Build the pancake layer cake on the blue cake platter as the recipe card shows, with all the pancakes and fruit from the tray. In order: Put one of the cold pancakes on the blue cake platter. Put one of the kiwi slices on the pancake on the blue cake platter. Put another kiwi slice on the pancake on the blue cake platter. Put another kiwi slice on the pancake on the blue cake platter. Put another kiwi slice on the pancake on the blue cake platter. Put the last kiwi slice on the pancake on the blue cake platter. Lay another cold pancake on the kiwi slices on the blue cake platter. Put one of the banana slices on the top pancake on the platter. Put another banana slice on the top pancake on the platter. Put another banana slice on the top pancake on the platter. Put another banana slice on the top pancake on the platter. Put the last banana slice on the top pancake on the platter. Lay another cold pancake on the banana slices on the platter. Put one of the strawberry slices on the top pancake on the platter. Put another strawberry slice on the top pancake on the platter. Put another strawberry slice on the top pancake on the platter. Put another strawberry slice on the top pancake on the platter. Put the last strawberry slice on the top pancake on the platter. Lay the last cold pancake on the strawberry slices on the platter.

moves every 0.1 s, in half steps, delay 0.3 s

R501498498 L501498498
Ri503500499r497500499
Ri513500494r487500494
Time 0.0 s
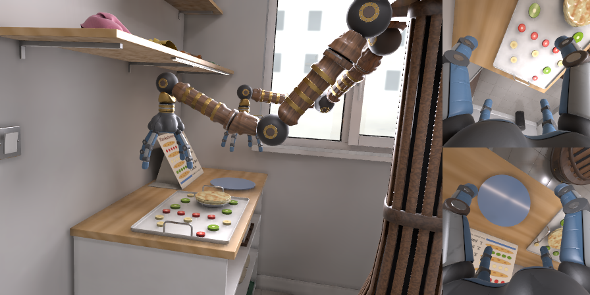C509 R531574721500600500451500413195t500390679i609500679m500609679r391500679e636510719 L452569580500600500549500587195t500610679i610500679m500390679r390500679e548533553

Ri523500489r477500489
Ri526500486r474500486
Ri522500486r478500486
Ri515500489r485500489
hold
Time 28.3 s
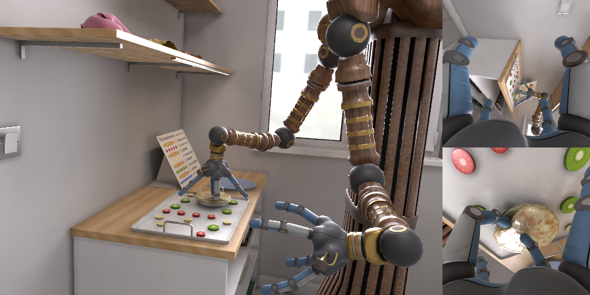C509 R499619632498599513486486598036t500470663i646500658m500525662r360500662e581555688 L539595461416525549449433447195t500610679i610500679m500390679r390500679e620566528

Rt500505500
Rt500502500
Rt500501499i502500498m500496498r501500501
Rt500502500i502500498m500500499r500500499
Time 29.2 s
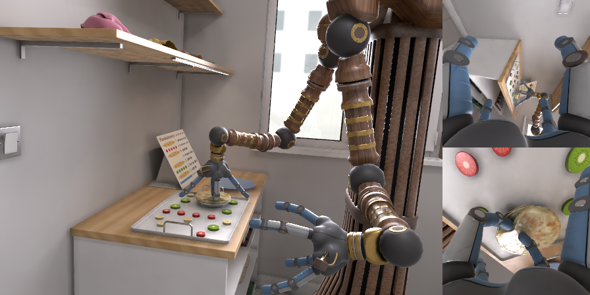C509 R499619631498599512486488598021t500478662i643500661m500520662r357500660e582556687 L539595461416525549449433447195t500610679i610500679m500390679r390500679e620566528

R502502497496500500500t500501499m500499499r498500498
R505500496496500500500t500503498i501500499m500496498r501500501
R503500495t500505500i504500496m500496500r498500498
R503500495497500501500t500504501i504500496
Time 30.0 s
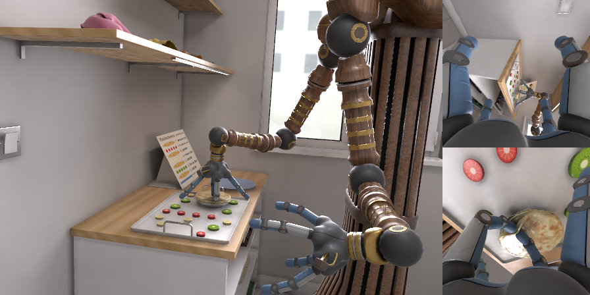C509 R500620628499600509486491599004t500488663i641500662m500512662r357500660e583556686 L539595461416525549449433447195t500610679i610500679m500390679r390500679e620566528

R502488501t500502498m500497498
R502482501498500499500t500506495i502500498m500493494r501500500
R502474504497500498500i499500501m500492494r503500503e495494509
R501462510496500500500i497500502r504500504e495492513
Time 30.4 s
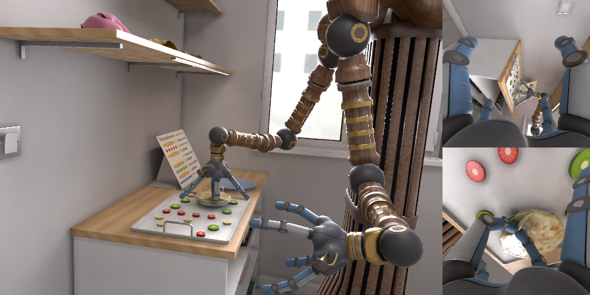C509 R500619628499600507486493599000t500490665i641500662m500510665r357500660e583557686 L539595461416525549449433447195t500610679i610500679m500390679r390500679e620566528

R499450513496500500500i497500502r503500502e496492516
R500438521496500500500i497500502r503500502e493492517
R499426527496500500500i494500504r502500501e490488522
R499438522i493500504r499500499
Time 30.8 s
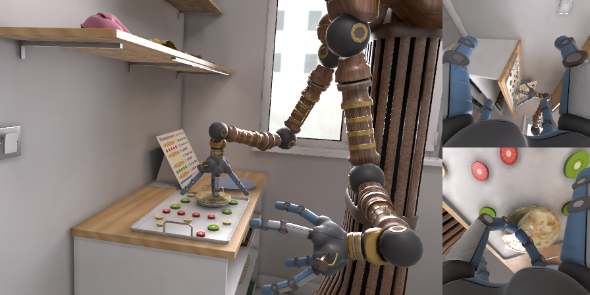C509 R500614629499600505486495599000t500490665i639500664m500510665r361500663e583556688 L539595461416525549449433447195t500610679i610500679m500390679r390500679e620566528

R500470512498500499500i494500504
Ri494500504
hold
hold
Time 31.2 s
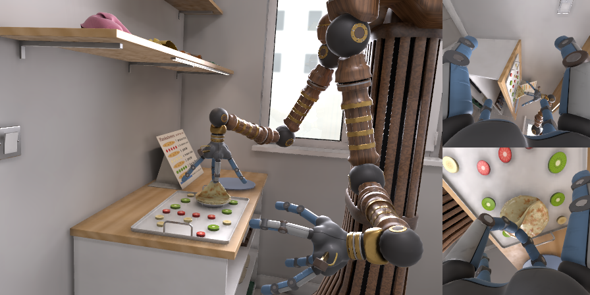C509 R499601633499600502486498599000t500490665i634500667m500509665r369500669e581554692 L539595461416525549449433447195t500610679i610500679m500390679r390500679e620566528

hold
hold
R504534493504500500500
R506568485507500500500e504508484
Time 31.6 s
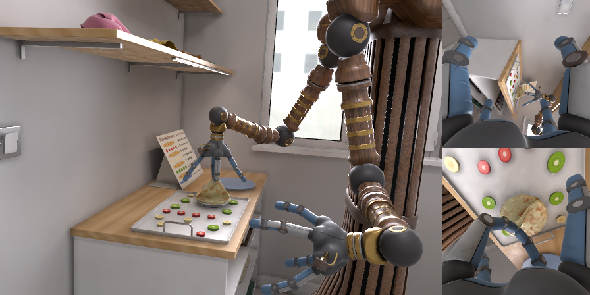C509 R499599633499600502486498599000t500490665i627500671m500509665r369500670e581554692 L539595461416525549449433447195t500610679i610500679m500390679r390500679e620566528

R507566476509500500500e499508481
R506546469510500503500e494506478
R508532461510500503500e489504475
R509524459508500502500e484502475
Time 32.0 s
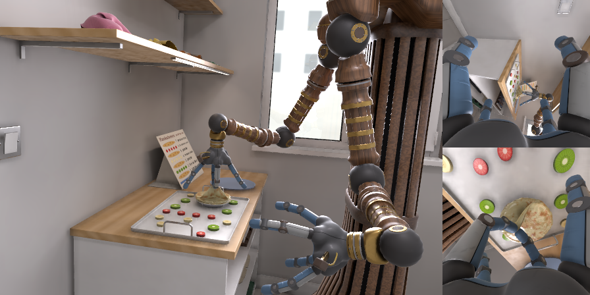C509 R499609631500600505486495599000t500490665i627500672m500509665r369500670e582555690 L539595461416525549449433447195t500610679i610500679m500390679r390500679e620566528

R509514457508500502500
R509508452510500503500
R508510454510498503500
R508514461511498501500t500506496r495500496
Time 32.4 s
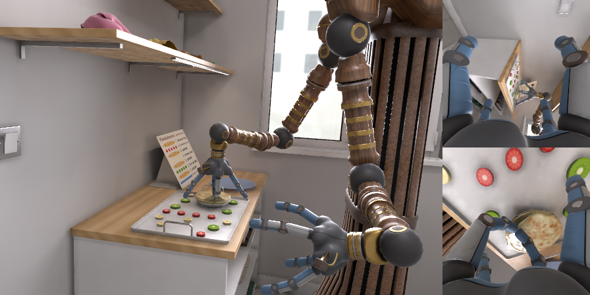C509 R501615623499599512487488598000t500490665i627500672m500509665r369500670e579555684 L539595461416525549449433447195t500610679i610500679m500390679r390500679e620566528

R506512478510500503500t500504497i505500497m500495496
R503506495505500503500t500502497i513500491m500498497r487500490
R501500505503500502500t500495498i515500489m500505498r488500491
R501498510504500500500t500500498i514500489m500500498
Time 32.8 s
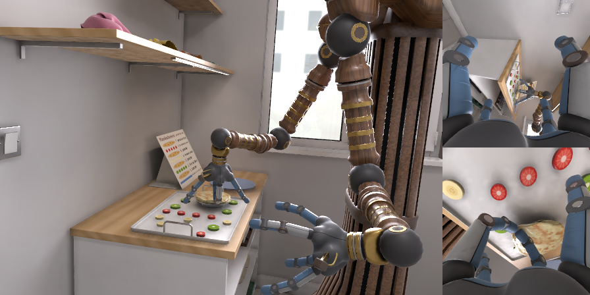C509 R502618614498598521486479597000t500490665i627500672m500510665r369500670e574555677 L539595461416525549449433447195t500610679i610500679m500390679r390500679e620566528

R501496510504500500500t500494499i509500492m500506499r495500496
R500496507504500500500t500498500m500503500r495500496
R500498507t500492500m500508500e492496507
R501498510t500498500m500503500
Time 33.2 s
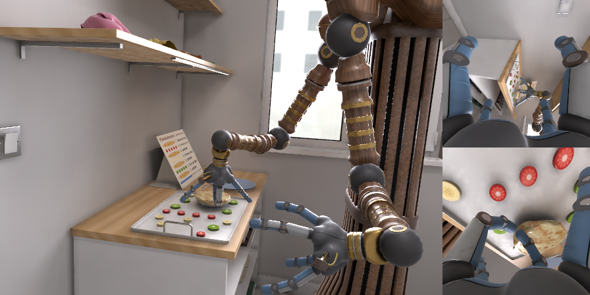C509 R502618615497597524486476596004t500488663i641500662m500512663r359500662e573555676 L539595461416525549449433447195t500610679i610500679m500390679r390500679e620566528

R501498510t500493500m500507500
R501498510t500498500m500503500
R501500510t500493500m500507500
R502500508t500498500m500503500
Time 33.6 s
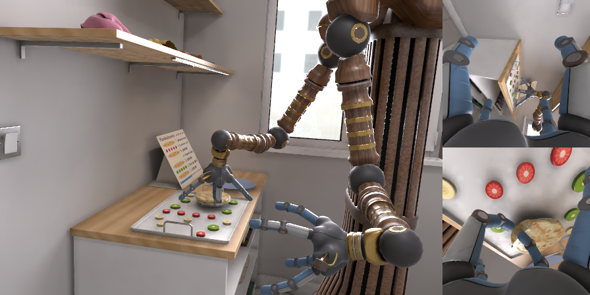C509 R501618616496597526486474596015t500482663i646500657m500517663r355500658e572555677 L539595461416525549449433447195t500610679i610500679m500390679r390500679e620566528

R500498507t500493500m500507500
R500498509502500501500t500498500m500503500
R501498510t500493500m500507501
R502498508502500501500t500498500m500503501
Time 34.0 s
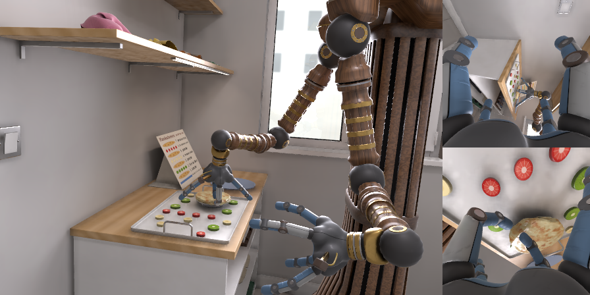C509 R501618618497597526486474596027t500477663i646500657m500523662r354500658e572555678 L539595461416525549449433447195t500610679i610500679m500390679r390500679e620566528

R502498508t500493501m500507501
R500496509t500498500m500502500
R500496509502500501500t500494502m500507503
R500494507t500498502m500501499
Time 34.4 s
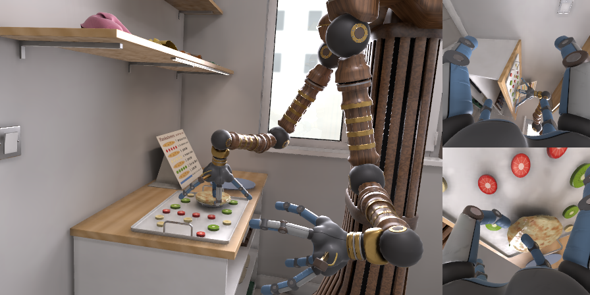C509 R501618620496596527486473595038t500471663i646500657m500529663r354500658e573555679 L539595461416525549449433447195t500610679i610500679m500390679r390500679e620566528

R502494508503500499500t500496504m500506506
R502492508m500502501
R500492507502500501500t500492508m500507509
R500494507t500497504m500499498
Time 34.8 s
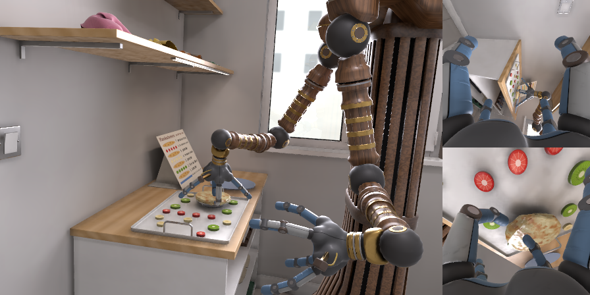C509 R501617621496596528487472595048t500466665i646500657m500534664r354500658e573555679 L539595461416525549449433447195t500610679i610500679m500390679r390500679e620566528

R502494508t500495504m500504505
R502494508t500495506m500507508
Rm500508510
R501500503
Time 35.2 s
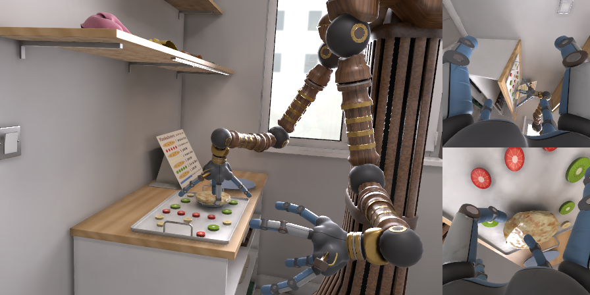C509 R500616623496596529487471595058t500460672i646500657m500538669r354500658e572554680 L539595461416525549449433447195t500610679i610500679m500390679r390500679e620566528

Rt500499502
hold
hold
R502508504502500501500e496496502
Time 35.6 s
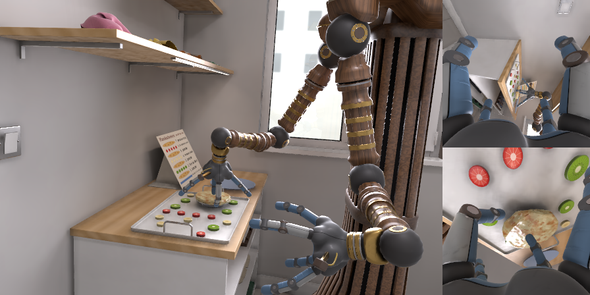C509 R500616624496596529487471595071t500455678i646500657m500546679r354500658e573554681 L539595461416525549449433447195t500610679i610500679m500390679r390500679e620566528

R501518505e495496501
R500520507502500501500
R501518510
R501514514500500500500
R502508517
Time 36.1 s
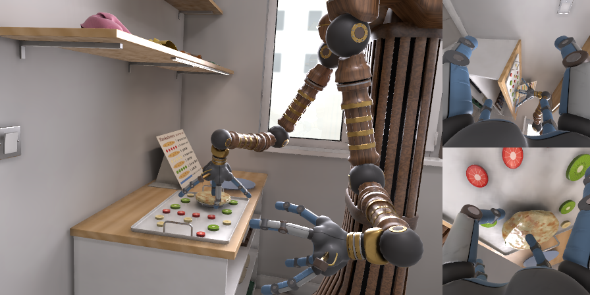C509 R500617624496595530487470594072t500454679i646500657m500546679r354500658e572554681 L539595461416525549449433447195t500610679i610500679m500390679r390500679e620566528

R499504518
R499500518
R499500518
R500498516
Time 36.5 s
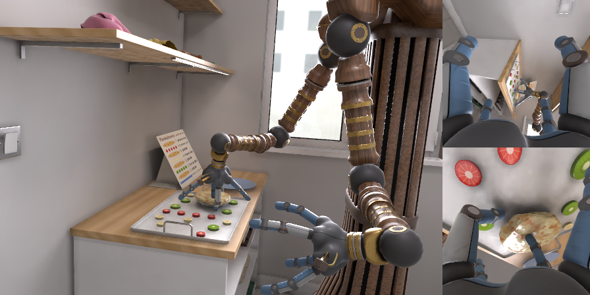C509 R500621627496595531487469594071t500454679i646500657m500545679r354500658e574554682 L539595461416525549449433447195t500610679i610500679m500390679r390500679e620566528

Rm500502501
R502496504
R503496499
R502494497m500502501
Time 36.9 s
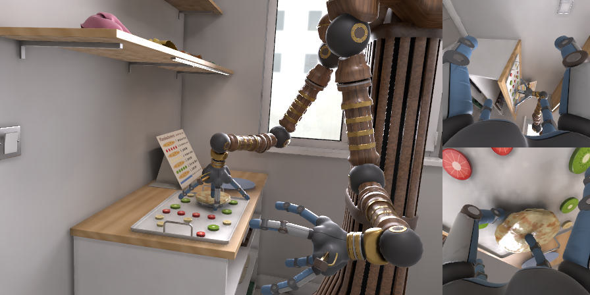C509 R499621630496595531487469594070t500454679i646500657m500544678r354500658e575554684 L539595461416525549449433447195t500610679i610500679m500390679r390500679e620566528

R502492497498500499500m500502500
R504490498496500500500
R503488499496500500500m500501500
R502486501496500500500m500499500
